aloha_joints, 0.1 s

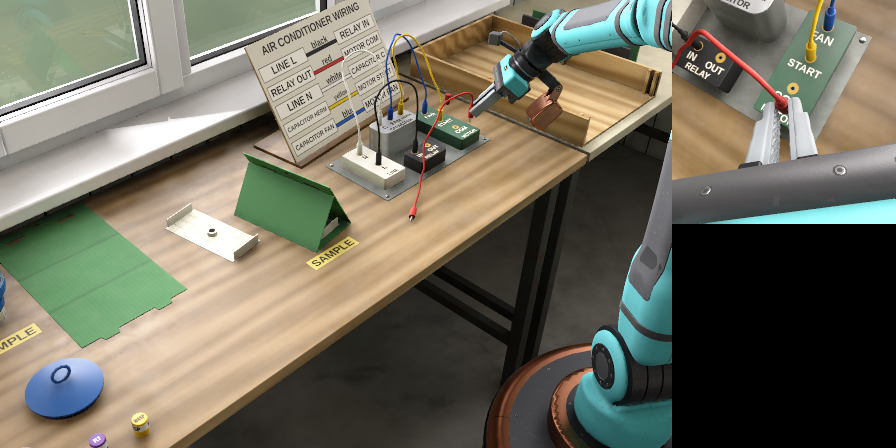R joints 45 -1 120 46 60 81, 567 -305 85, 55 33 -77, 51 -86 0, 10. Base. Camera -52 1072 885, 47 -65 -60, -81 -58 0
[0.780, -0.026, 2.086, 0.807, 1.042, 1.420, 0.09, 0.000, 0.000, 0.000]

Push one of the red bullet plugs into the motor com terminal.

[0.780, -0.027, 2.086, 0.807, 1.042, 1.420, 0.00, 0.000, 0.000, 0.000]
